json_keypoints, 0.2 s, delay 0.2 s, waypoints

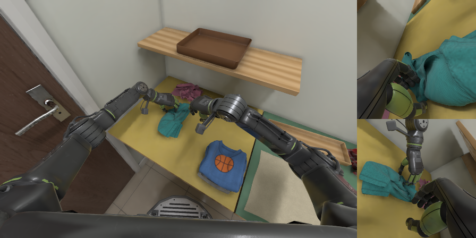R 474 -67 144, 24 -6 -97, 73 67 14, 30, tips 15 24 124, 21 69 125, 4 69 126, -13 70 122, -27 72 109. L 611 68 20, 21 -16 -96, -8 98 -17, 38, tips 15 -20 124, 21 -73 125, 4 -73 125, -13 -74 122, -28 -76 109. Base. Head 2 52. Camera 97 3 606, 61 2 -79, 4 -100 0
{"right": {"points": [445.2, -59.8, 260.1, 456.4, -84.2, 140.5, 492.6, -50.6, 147.5], "thumb": [15.2, 24.0, 124.4], "index": [21.2, 68.8, 125.1], "middle": [4.0, 69.1, 125.5], "ring": [-12.8, 70.2, 121.8], "little": [-27.1, 71.8, 108.7]}, "left": {"points": [585.1, 86.4, 135.8, 608.5, 96.3, 15.0, 612.9, 39.3, 25.2], "thumb": [14.6, -20.1, 124.3], "index": [20.8, -73.3, 125.3], "middle": [4.2, -73.0, 125.2], "ring": [-12.8, -73.9, 121.8], "little": [-27.9, -75.9, 109.3]}, "base": [0.0, 0.0, 0.000], "head": [0.040, 0.912]}

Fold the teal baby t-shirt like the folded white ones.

{"right": {"points": [445.7, -59.9, 260.2, 457.0, -84.1, 140.6, 492.9, -50.7, 147.5], "thumb": [15.2, 25.0, 123.6], "index": [21.1, 68.9, 125.1], "middle": [4.0, 69.6, 124.8], "ring": [-12.8, 70.1, 121.9], "little": [-27.0, 71.6, 108.7]}, "left": {"points": [585.2, 83.5, 132.5, 608.8, 88.1, 12.7, 612.6, 42.4, 20.7], "thumb": [14.7, -26.2, 124.3], "index": [20.8, -66.6, 125.4], "middle": [4.2, -65.9, 125.2], "ring": [-12.8, -66.1, 121.8], "little": [-27.5, -69.1, 109.3]}, "base": [0.1, 0.0, 0.000], "head": [0.042, 0.912]}
